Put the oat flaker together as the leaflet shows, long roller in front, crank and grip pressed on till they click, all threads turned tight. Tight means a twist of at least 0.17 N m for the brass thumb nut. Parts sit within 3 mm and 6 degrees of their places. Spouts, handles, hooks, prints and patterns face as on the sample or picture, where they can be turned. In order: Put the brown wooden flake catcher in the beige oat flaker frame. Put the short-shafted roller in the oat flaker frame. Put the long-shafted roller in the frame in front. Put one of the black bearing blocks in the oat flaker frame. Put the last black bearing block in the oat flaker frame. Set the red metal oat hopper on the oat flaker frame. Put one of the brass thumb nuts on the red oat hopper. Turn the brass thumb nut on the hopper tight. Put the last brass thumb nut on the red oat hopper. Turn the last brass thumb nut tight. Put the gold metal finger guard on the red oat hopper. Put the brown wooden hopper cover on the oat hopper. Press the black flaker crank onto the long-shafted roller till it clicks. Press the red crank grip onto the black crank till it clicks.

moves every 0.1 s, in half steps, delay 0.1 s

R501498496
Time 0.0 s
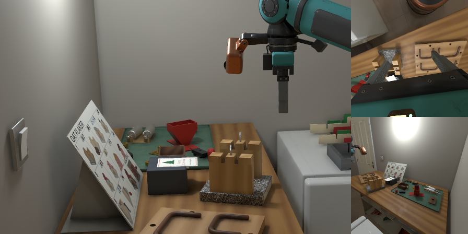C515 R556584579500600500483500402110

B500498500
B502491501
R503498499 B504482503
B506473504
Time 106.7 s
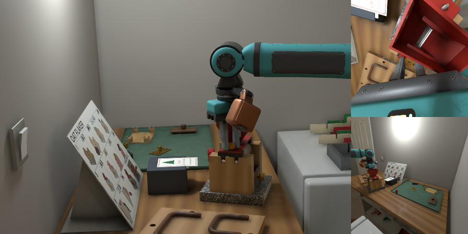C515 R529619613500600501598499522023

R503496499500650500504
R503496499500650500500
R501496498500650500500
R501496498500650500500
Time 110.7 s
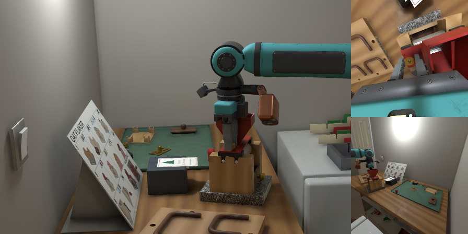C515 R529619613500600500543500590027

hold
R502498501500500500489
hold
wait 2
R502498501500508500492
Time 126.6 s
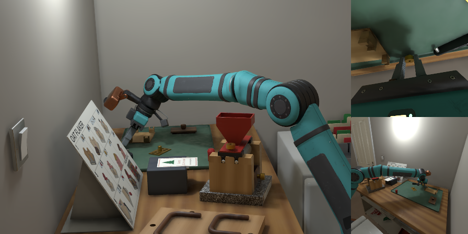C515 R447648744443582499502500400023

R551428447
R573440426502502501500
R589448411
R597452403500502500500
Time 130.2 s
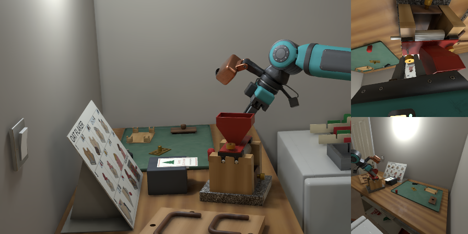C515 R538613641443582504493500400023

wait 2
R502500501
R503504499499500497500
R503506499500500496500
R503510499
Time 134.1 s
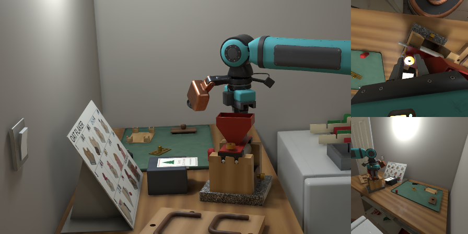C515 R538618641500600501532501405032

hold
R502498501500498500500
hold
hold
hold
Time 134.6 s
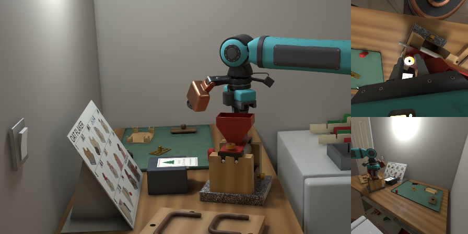C515 R538618641500600501533500406032

R503498499500500500484
hold
hold
hold
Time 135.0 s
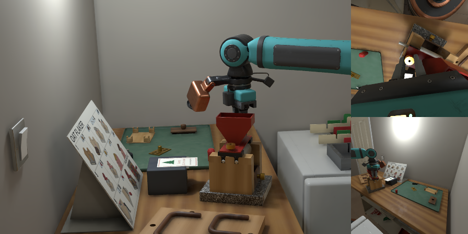C515 R539618641500600501533500406023

R503498499500526500500
R503498499499570502500
R503498499499610502500
R503498499500636500500
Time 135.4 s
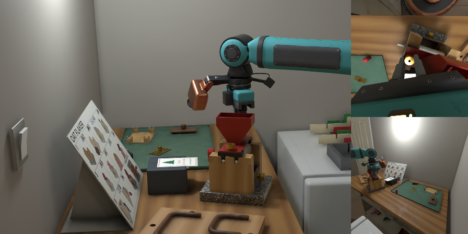C515 R539618641500600500505500400023

R503498499500646500500
R502498501500648500500
R502498501500650500500
R502498501500650500500
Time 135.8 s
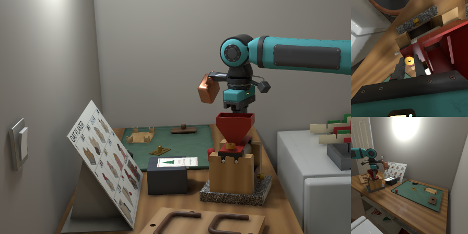C515 R539618641500600500431500428023

R502498501500650500500
R502498501500650500500
R502498501500650500500
R503498499501650498500
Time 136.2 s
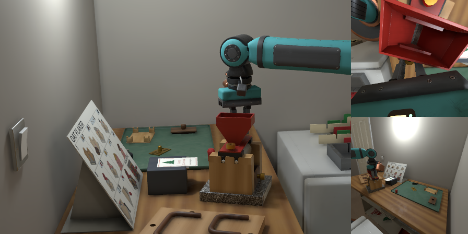C515 R538618641500600500400500503023

R503498499501650498500
R503498499501650498500
R503500499500650500500
R503500499500650500500
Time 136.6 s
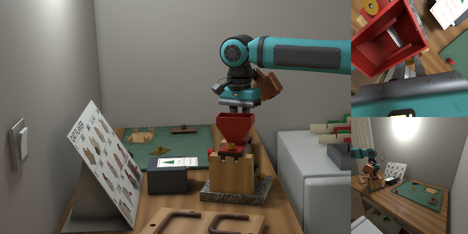C515 R538618641500600500435500576023

R503500499500650500500
R503500499500650500500
R503500499498626499500
R503500499498582499500
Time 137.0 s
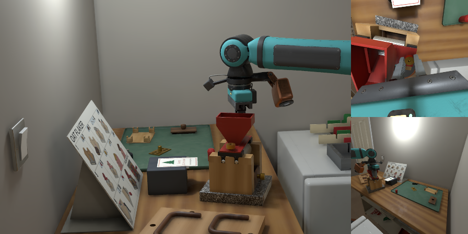C515 R538618641500600500510500600023

R503498499500540500510
R503498499500514500505
hold
hold
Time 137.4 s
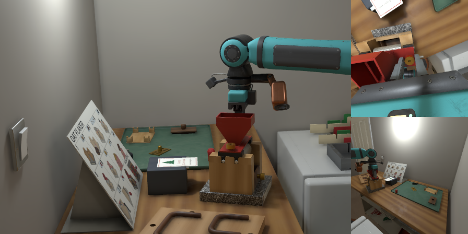C515 R539618641500600500527500596028

R502498501500474500500
R502498501500430500500
R503498499500388500500
R501498498500364500500
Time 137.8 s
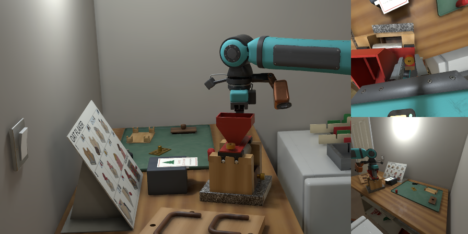C515 R539618641500600500498500600028

R501498498500354500500
R503498499500352500500
R503498499500350500500
R503498499500350500500
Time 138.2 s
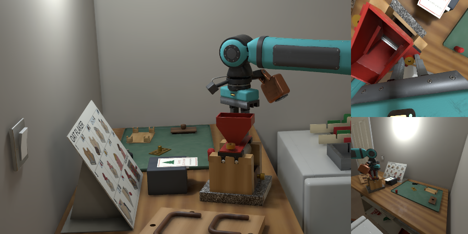C515 R538618641500600500426501568028

R503498499500350500500
R503498499500350500500
R503498499499350502500
R503498499499350502500
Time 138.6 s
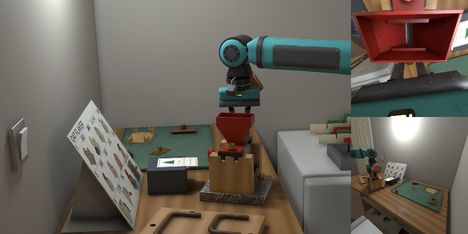C515 R539618641501600500400501491028

R502498501499350502500
R502498501501350503500
R502498501502350501500
R503498499500350500500
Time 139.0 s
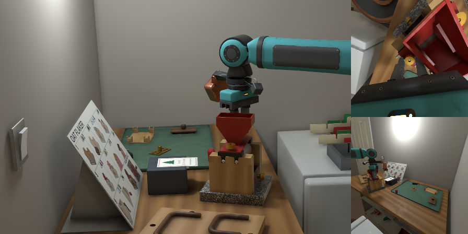C515 R538618642500600500440500420028

R503498499500350500500
R503498499500350500500
R503498499499374502500
R503498499499418502500
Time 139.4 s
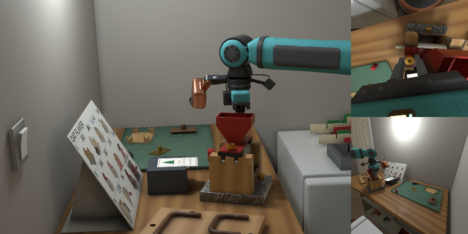C515 R539618641500600501516501401028

hold
hold
hold
hold
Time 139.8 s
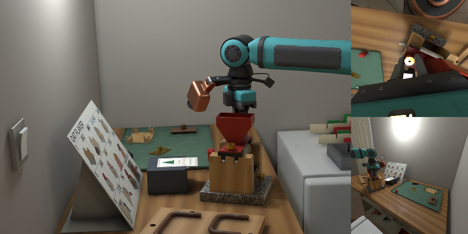C515 R539618641500600500533500406028

R503498499500500500488
hold
hold
hold
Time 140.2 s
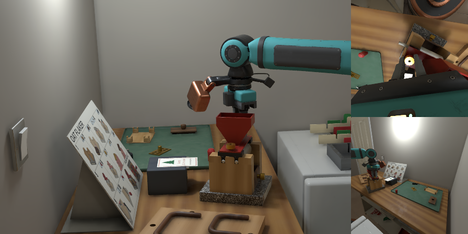C515 R539618641500600500533500406023

R501498498500508500500
R501498498500546500500
R503498499500592500500
R503498499500626500500
R502498501500642500500
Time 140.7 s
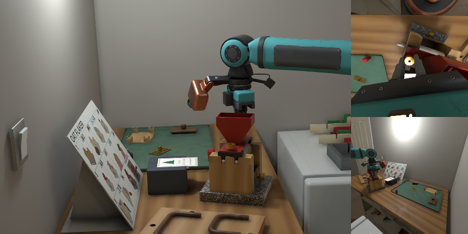C515 R539618641500600500505500400023

R502498501500648500500
R502498501500650500500
R502498501500650500500
R502498501500650500500
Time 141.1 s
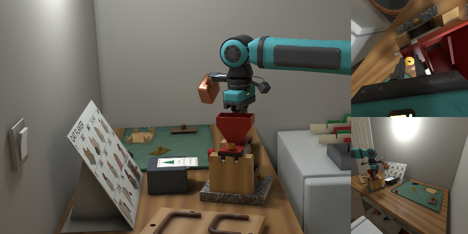C515 R539618641500600500431500428023

R502498501500650500500
R502498501500650500500
R502496501500650500500
R502496501500650500500
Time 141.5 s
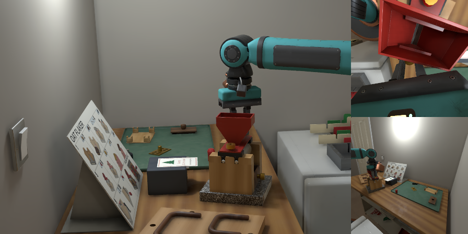C515 R538618641500600500400500503023

R502496501500650500500
R503496499500650500500
R503496499500650500500
R503496499500650500500
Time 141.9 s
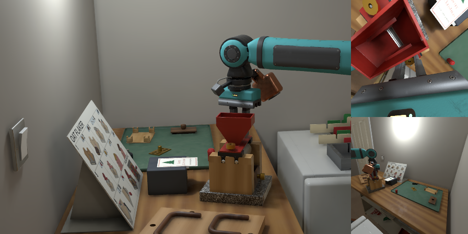C515 R538618641500600500435500576023

R503496499500650500500
R503496499500642500500
R503496499500604500500
R503496499500560500510
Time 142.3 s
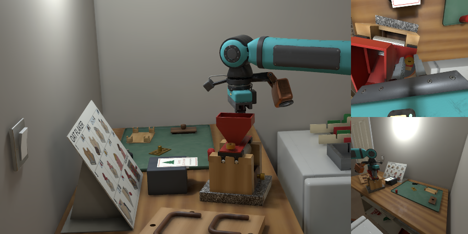C515 R538618641500600500510500600023

R503496499500524500504
R503498499500500500500
R502498501500456500500
R502498501500410500500
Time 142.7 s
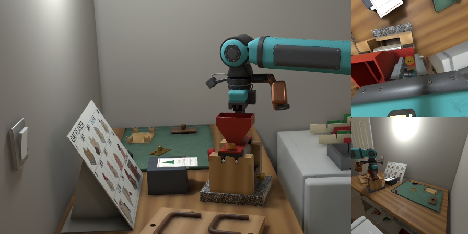C515 R539618641500600500525500597027

R502498501500374500500
R501498498500356500500
R501498498500352500500
R503498499500350500500
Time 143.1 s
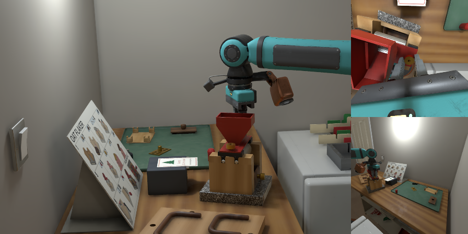C515 R538618641500600500460501592027

R503498499500350500500
R503498499500350500500
R503498499499350502500
R503498499499350502500
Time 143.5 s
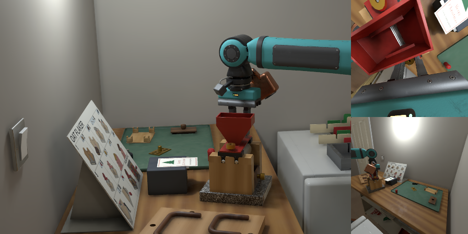C515 R538618641501600500405501532027

R503498499501350503500
R503498499501350503500
R503498499502350501500
R503498499500350500500
